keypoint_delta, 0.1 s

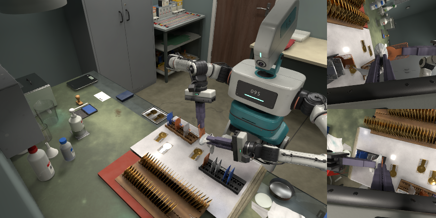R 152 676 768, 6 95 -30, -79 23 57, 1. L 194 745 739, -79 25 56, -16 -96 22, 10. Base. Camera 942, -2 60 80, 100 3 0

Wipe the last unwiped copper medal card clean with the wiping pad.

R501499499500499500507497494 L512500520503509498500491502 B500500500
